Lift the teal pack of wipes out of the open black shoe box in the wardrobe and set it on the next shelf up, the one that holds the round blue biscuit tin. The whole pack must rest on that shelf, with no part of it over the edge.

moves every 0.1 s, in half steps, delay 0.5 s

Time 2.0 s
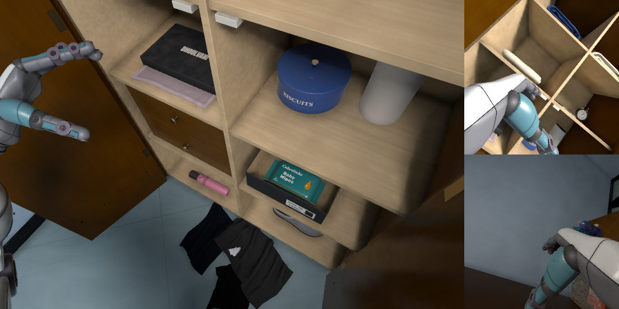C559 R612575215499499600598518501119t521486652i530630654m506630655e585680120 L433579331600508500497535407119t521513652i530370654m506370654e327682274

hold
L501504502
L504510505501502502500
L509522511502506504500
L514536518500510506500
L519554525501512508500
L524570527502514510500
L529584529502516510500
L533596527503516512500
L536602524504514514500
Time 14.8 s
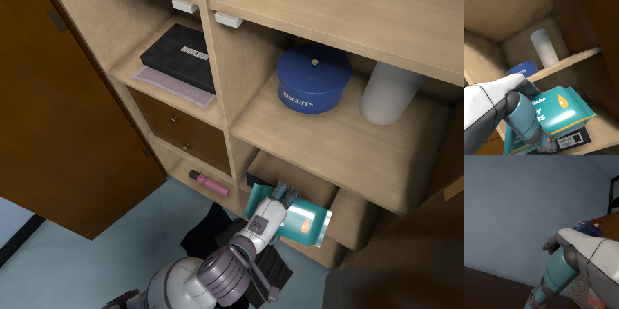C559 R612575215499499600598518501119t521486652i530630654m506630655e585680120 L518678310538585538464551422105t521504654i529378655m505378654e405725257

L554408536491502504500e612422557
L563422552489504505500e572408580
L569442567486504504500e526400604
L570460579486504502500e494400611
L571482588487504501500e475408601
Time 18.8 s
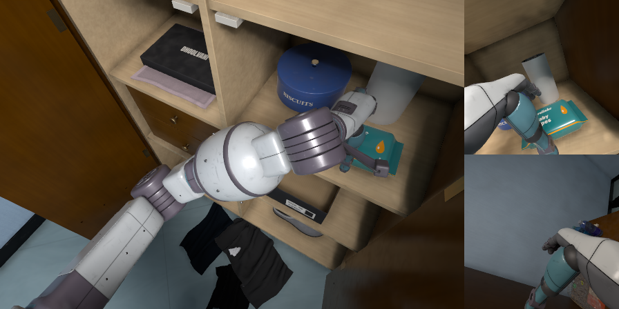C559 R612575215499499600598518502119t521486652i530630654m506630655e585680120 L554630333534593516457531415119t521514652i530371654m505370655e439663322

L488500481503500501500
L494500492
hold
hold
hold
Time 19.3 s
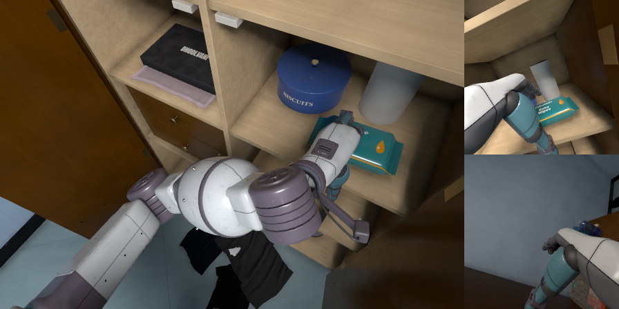C559 R612575215499499600598518501119t521486652i530630654m506630655e585680120 L545628319537589526462540417119t521514652i530371654m505370655e436666322

hold
hold
hold
hold
hold
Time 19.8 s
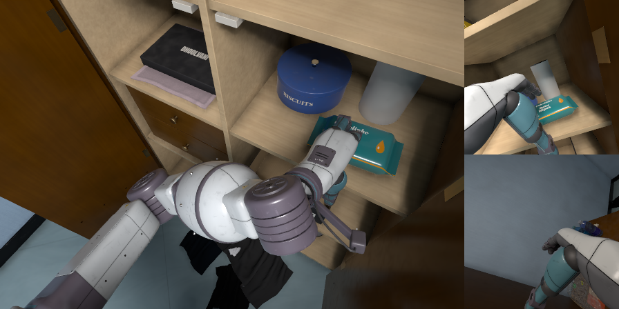C559 R612575215499499600598518501119t521486652i530630654m506630655e585680120 L544628318537589526461540417119t521514652i530371654m505370655e436666322

hold
hold
hold
hold
hold
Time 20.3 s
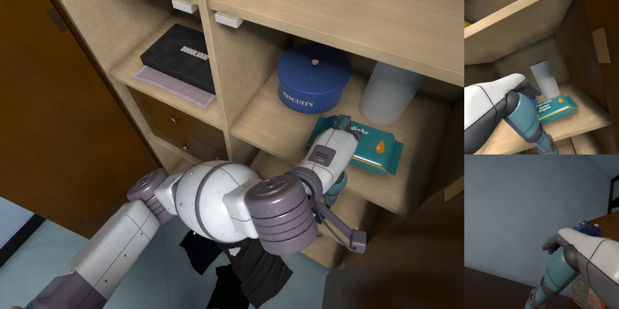C559 R612575215499499600598518501119t521486652i530630654m506630655e585679120 L544628318537589526461540417119t521514652i530371654m505370655e436666322

done
